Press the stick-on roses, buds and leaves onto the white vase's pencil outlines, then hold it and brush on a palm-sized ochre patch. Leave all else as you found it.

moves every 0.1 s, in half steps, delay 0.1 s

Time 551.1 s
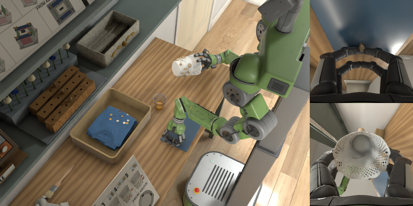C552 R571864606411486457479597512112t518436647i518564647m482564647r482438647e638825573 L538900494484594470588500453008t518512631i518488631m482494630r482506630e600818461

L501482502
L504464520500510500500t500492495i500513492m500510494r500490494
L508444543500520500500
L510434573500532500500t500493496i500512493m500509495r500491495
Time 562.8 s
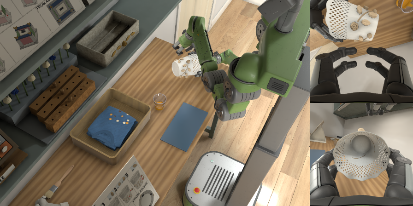C552 R571864606411486457467456583112t518435647i518563647m482564647r482438647e639831569 L550832603481594529416500445020t519518631i518482630m482482630r482518630e581797514

R500496497583512542500
R500496497583512542500
R500498497582514541500
R502500496582514541500
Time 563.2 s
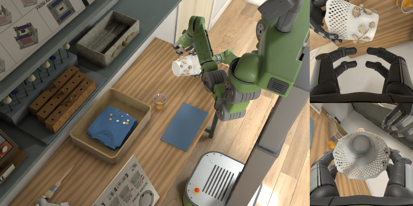C552 R571864606411485457493411545112t518435647i518563647m482564647r482438647e639832569 L550832603481594529416500445020t519518631i518482630m482482630r482518630e581797514

R500498497583514540500
R500496497580512539500
R500496497579512538500
R500498497578512539500
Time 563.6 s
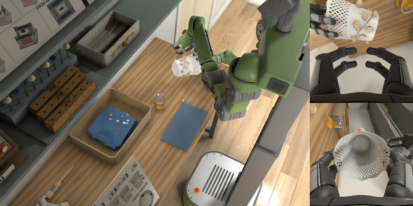C552 R571864606411486457521403489112t518435647i518563647m482564647r482438647e639833568 L550832603481594529416500445020t519518631i518482630m482482630r482518630e581797514

R502498496576512538500
R502498496572512536500
R500498497568512534500
R500498497567512532500
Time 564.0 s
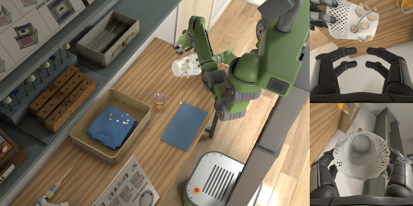C552 R571864606411486457540430441112t518435647i518563647m482564647r482438647e640834568 L550832603481594529416500445020t519518631i518482630m482482630r482518630e581797514

R500498497563510531500
R502496499560510531500
R502496499556508529500
R502498496550508525500
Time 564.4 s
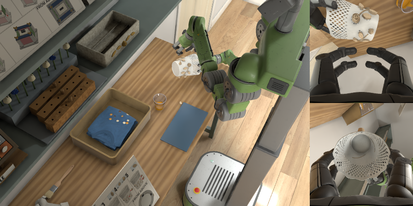C552 R571864606411486457545470416112t518435647i518563647m482564647r482438647e640834567 L550832603481594529416500445020t519518631i518482630m482482630r482518630e581797514

R500498497545508522500
R500498497540506519500
R500496497523504512500
hold
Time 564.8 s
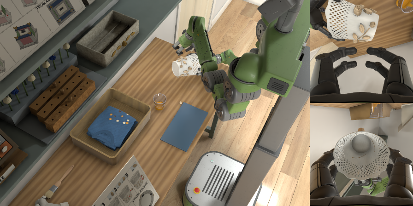C552 R571864606411486457544499410112t518435647i518564647m482564647r482438647e640835567 L550832603481594529416500445020t519518631i518482630m482482630r482518630e581797514

R502498496501500502500
hold
hold
R500498497481498493500 L498506488500496500500t500502499i500497500m500497500r500503500
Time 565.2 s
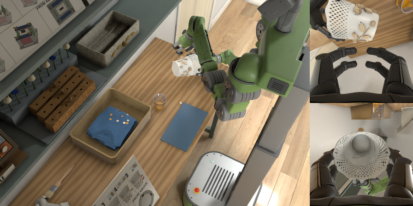C552 R571864606411486457544500410112t518435647i518564647m482564647r482438647e640835567 L550832603481594529416500445020t519518631i518482630m482482630r482518630e581797514

R500498497463494484500 L496516477500494497500
R500498497451492476500 L488528452501490489500t500502500
R500496497443490473500 L479534432503486482500
R500496494434490469500 L476540413503486482500e493538436
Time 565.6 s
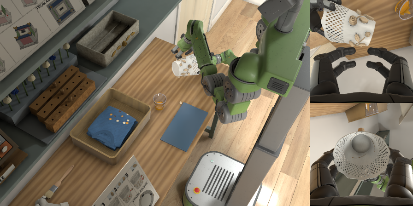C552 R571864607411486457545465418112t518435647i518563647m482564647r482438647e640834567 L548837595485595528421506440025t519521630i518479630m482480630r482521630e581800507

R500496494430490467500 L479542407503486485500
R500498497426488466500 L486550409501488489500
R502498499421488462500 L494558416499488493500
R502498499418486462500 L501566423496488498500
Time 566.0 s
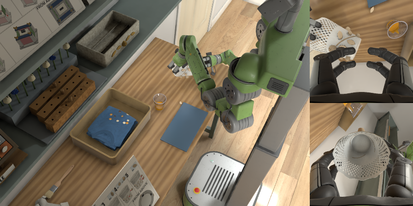C552 R571864606411486457536420452112t518435647i518563647m482564647r482438647e640833568 L545847577491595529427513433026t519521631i518479630m482479630r482521630e582808492

R502498499417486460500 L504574431494488502500
R502498499415486459500 L506582440495486507500
R500498497415486459500 L508588451496484508500
R500498497417488460500 L513596466496482511500
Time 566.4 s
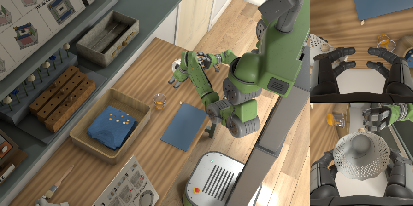C552 R571864606411486457510401510112t518435647i518563647m482564647r482438647e639833568 L546864565485596525434509426026t519521631i518479630m482479630r482521630e587815481

R500496497418488462500 L516598481496482511500
R500498497422488464500 L516600500498480513500
R502498499426488466500 L513596515498478513500
R502498499432488469500 L511586525498480510500
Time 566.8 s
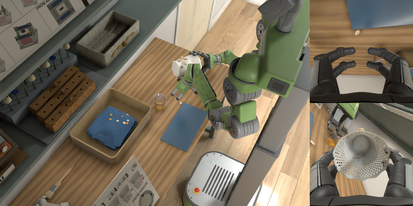C552 R571864606411486457483422560112t518435647i518563647m482564647r482438647e639832569 L548884564474595519445502417026t519521631i518479630m482479630r482521630e590821480

R502498499437490472500 L508574528500486506500
R500498497445492476500 L506550519501492504500
R502496496455494478500 L504530507501496502500
R500496494473496486500 L503514500
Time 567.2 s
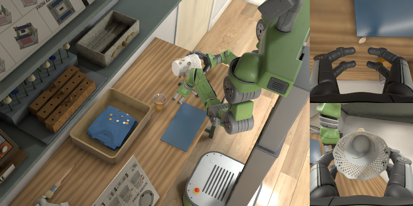C552 R571864607411486457467456583112t518435647i518563647m482564647r482438647e639831569 L549896569470594516451499413026t519521631i518479630m482479630r482521630e589823485

R502496496489498496500
R500498497 L500500497
hold
hold
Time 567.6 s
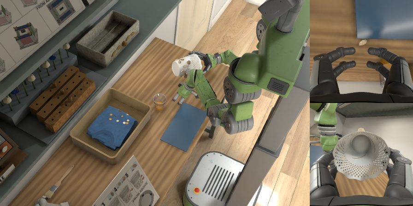C552 R571864606411486457465461585112t518435647i518563647m482564647r482438647e639831569 L549897568470594517451500413026t519521631i518479630m482479630r482521630e589823485

hold
L499506496
L498514494
L496520493
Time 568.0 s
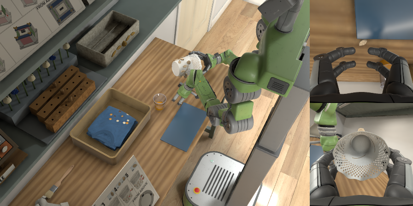C552 R571864606411486457465461585112t518435647i518563647m482564647r482438647e639831569 L549898568470594517451500413026t519521631i518479630m482479630r482521630e589823485

L495520494
L496516495
L498512494
L495506491
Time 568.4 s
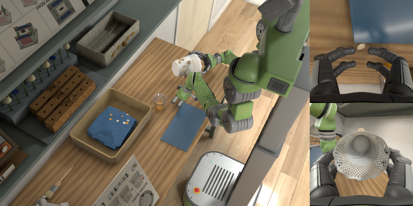C552 R571864606411486457465461585112t518435647i518563647m482564647r482438647e639831569 L548902568470594516451500413026t519521631i518479630m482479630r482521630e588824486

L491500489
L491498489
L491498489
L491498489
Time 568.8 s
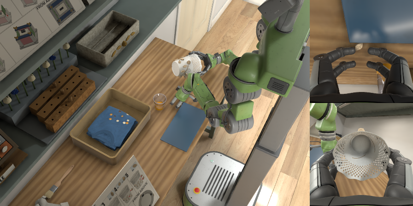C552 R571864606411486457465461585112t518435647i518563647m482564647r482438647e639831569 L546902566470594517451500413026t519521631i518479630m482479630r482521630e588824484

L492498491
L494498492
hold
L500496497
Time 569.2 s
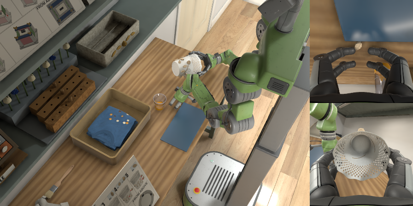C552 R571864606411486457465461585112t518435647i518563647m482564647r482438647e639831569 L544902565470594517451500413026t519521631i518479630m482479630r482521630e588824484

L504494499
L507490502
L510486502
L513484502
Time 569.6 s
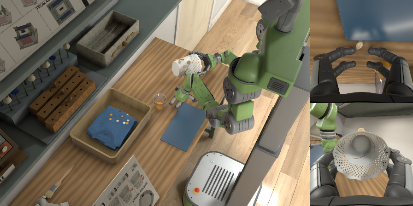C552 R571864606411486457465461585112t518435647i518563647m482564647r482438647e639831569 L545901565470594517451500413026t519521631i518479630m482479630r482521630e588824484

L511484501
L508488501
L507492499
hold
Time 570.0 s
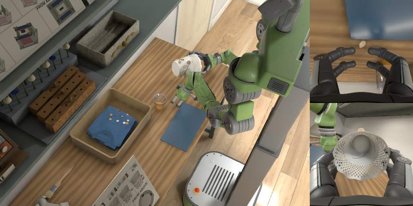C552 R571864606411486457465461585112t518435647i518563647m482564647r482438647e639831569 L547898566470594517451500413026t519521631i518479630m482479630r482521630e589823483

hold
hold
L500498500501512502500t500498500i500501500m500501500r500499500
L500500500501524502500t500496499i500504499m500504499r500496499
L502502499500534500500t500498500i500502500m500502500r500498500
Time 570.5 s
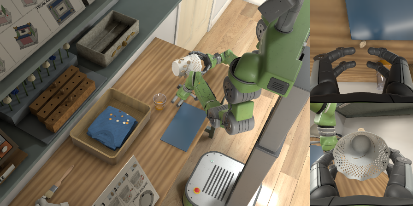C552 R571864606411486457465461585112t518435647i518563647m482564647r482438647e639831569 L547898566471594518446500416024t519520631i518480630m482480630r482521630e589824482

L503504500500536500500t500498499i500502499m500502499r500498499
L503506500500532500500t500496498i500506497m500506497r500494497
L502508499500524500500t499500500i500502500m500502500r500499500
L502510499500514500500t500498500i500505499m500505499r500495499
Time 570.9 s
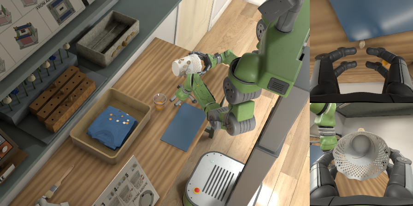C552 R571864606411486457465461585112t518435647i518563647m482564647r482438647e639831569 L548899567475594524430500429018t519517629i518483629m482483629r482517629e589824481

L500512500t500502501i500497502m500497502r500503502
L500512497t500502501
L500508497
hold
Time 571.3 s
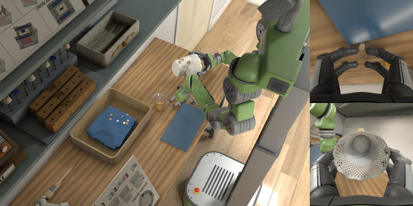C552 R571864606411486457465461585112t518435647i518563647m482564647r482438647e639831569 L548902567477594525426499433019t518517630i518483630m482483630r482517630e589825481

L502500499
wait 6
L500500500i500499501
hold
hold
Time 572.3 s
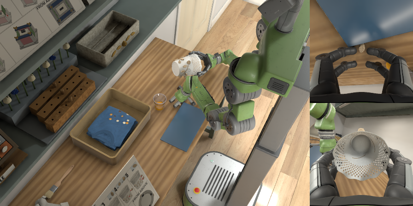C552 R571864606411486457465461585112t518435647i518563647m482564647r482438647e639831569 L548902567477594525426500433021t518518631i518482631m482482630r482518630e589825481

hold
R500498497489498496500 Lt500495500i500505499m500505500r500495500
R500498497478496490500 L499500496
R500496497470496486500 Lt500495500i500505500
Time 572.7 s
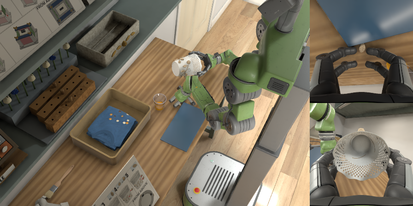C552 R571864606411486457463468587112t518435647i518563647m482564647r482438647e639831570 L548902567477594525426499433014t518515631i518485631m482485630r482515630e589825481

R502498496466494484500 L500498497t500497500i500505500m500505500r500495500
R502498496460494481500 Lt500497500i500505500m500505500r500495500
R502496499458494481500 Lt500499500i500500499m500505500
R502498499453492479500 Lt500502499i500499499m500505500r500495500
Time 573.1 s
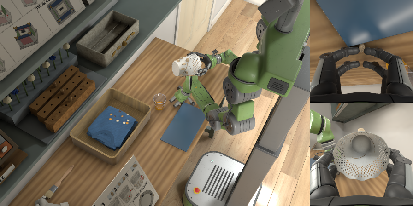C552 R571864606411486457457498590112t518436647i518563647m482564647r482438647e639830570 L548902567477594525426499433009t518512631i518488631m482491630r482510630e589825481

R500498497453492479500 Lm500505500r500495500
R500498497452492478500 Lr500495500
R500498497452492478500 Lt500497499i500503499m500502498r500498498
R502498496455492478500 Lt500493498i500508497m500506496r500494496
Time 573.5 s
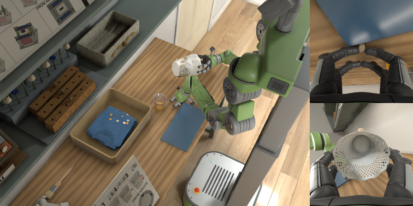C552 R571864606411486457455530584112t518436647i518564647m482564647r482438647e639829571 L548902567477594525426499433012t518514630i518487630m482494631r482507631e589825481

R502496496456494479500 Lt500495501i500504501m500502500r500497500
R502498496459494480500 L500496497t500499500i500501499m500502499r500498499
R500498497462494483500 Lt500496498i500506497m500506497r500494497
R499498498467494486500 L502498499t500497497i500505496m500506496r500495496
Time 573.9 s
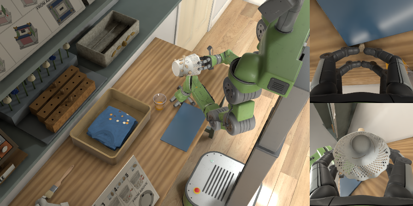C552 R571864606411486457458563565112t518436647i518564647m482564647r482438647e639828571 L548902567477594525426500433008t518512631i518488631m482494631r482506631e589825481

R500496500474496488500 L502494499t500496497i500507496m500507496r500493496
R502496499486498493500 L502488499t500495497i500508496m500508496
L503478497r500492496
R502498496498500501500 L508450494499500498500t500494496i500509495m500509495r500491495
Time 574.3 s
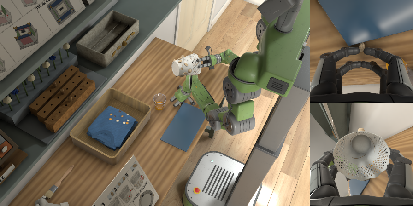C552 R571864607411486457461573556112t518436647i518564647m482564647r482438647e639828571 L548900568477594525426500433008t518512631i518488631m482495630r482506630e589824481

R502498496 L517424489497498497500t500496498i500506497m500506497r500494497
L528396490495496497500t500495498i500507497r500493497
L535384489492494496500t500495497i500508496m500508496r500492496
L537376497489492496500t500494496i500509495m500509495r500491495
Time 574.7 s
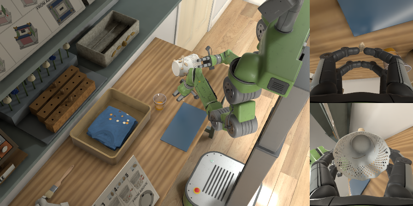C552 R571864606411486457461573556112t518436647i518564647m482564647r482438647e639828572 L553881565478595522427499431008t518512631i518488631m482494631r482506631e590820478

L535376507490490498500t500493496i500510494m500510494r500490494
L526376525493488498500t500492495i500512493m500511493r500489493
L518382540496488498500i500513492m500512492r500488492
L509388560498490501500
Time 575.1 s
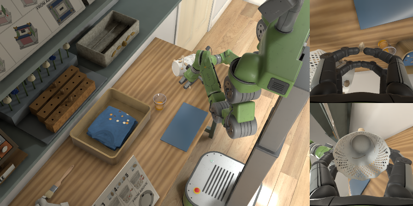C552 R571864606411486457461573556112t518436647i518564647m482564647r482438647e639828572 L558860569478596516432497427008t518511631i518488631m482494631r482506631e590814483

L501400575501490504500i500511494m500511494r500489494
L492418593505490503500t500495497i500507496m500507496r500493496
L486438604508492504500t500496497i500506497m500506497r500494497
L483470606508496504500i500507496m500507496
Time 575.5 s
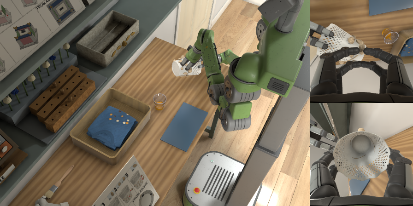C552 R571864606411486457461573556112t518436647i518564647m482564647r482438647e639828571 L557840588474595516438497422008t518511631i518488631m482494631r482506631e587801505

L485496599508498504500t500495497i500508496m500508496r500492496
L492518567507500502500t500494496i500509495m500509495r500491495
L497526531t500493496i500510495m500510494r500490494
L501522504t500492495i500511494m500511493r500489493
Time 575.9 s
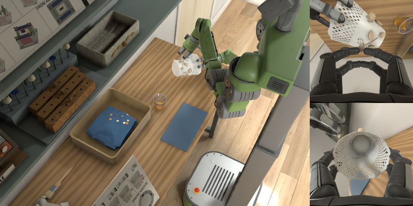C552 R571864607411486457461573556112t518436647i518564647m482564647r482438647e639828571 L554841603473594519439498421008t518512631i518488631m482494631r482506631e585797516

L500510497t500493496i500510494m500510494r500490494
Lt501496497i500507496m500507496r500493496
L500502497503500500500i500506497m500506497r500494497
Le500510500
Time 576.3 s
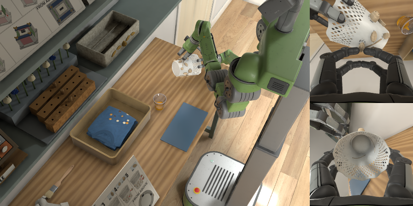C552 R571864606411486457461573556112t518436647i518564647m482564647r482438647e639828571 L554843604472594520439499421008t519512631i518488631m482494631r482506631e585798516

hold
hold
hold
hold
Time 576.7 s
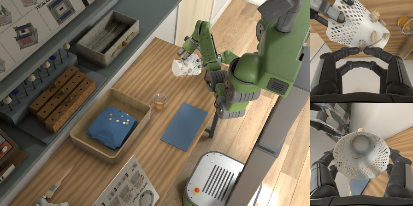C552 R571864606411486457461573556112t518436647i518564647m482564647r482438647e639829571 L554843604472594521439499421008t519511631i518488631m482494631r482506631e585799516

hold
L502498496
hold
R500496494
R500496494
hold
L499504496500498500500
